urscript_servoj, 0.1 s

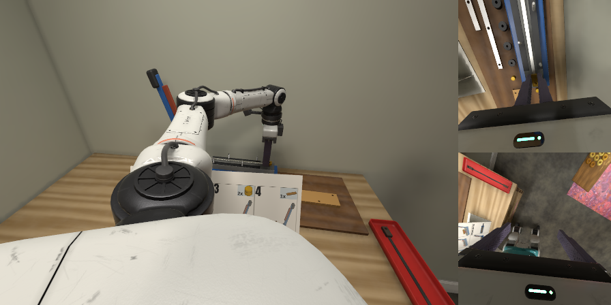R joints 127 14 -84 68 -60 115 -118, 435 -72 460, 0 0 -100, 0 -100 0, 128. L joints 84 86 -89 58 92 -85 -49, 346 708 112, 0 0 -100, 35 94 0, 16. Torso joints 393. Base. Head 80 32. Camera 86 88 564, 15 83 -53, 98 -18 0
servoj([2.2104, 0.2521, -1.4747, 1.1826, -1.0500, 2.0121, -2.0607]) # right
rq_move(0) # right
servoj([1.4668, 1.4978, -1.5569, 1.0096, 1.6104, -1.4914, -0.8481]) # left
rq_move(224) # left
set_torso([0.393])
set_base([0.000, 0.000, 0.0000])
set_head([1.3888, 0.5597])

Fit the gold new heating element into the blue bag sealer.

servoj([1.4573, 1.4940, -1.5610, 1.0067, 1.6139, -1.4820, -0.8475]) # left
rq_move(255) # left
set_base([0.000, 0.000, -0.0001])
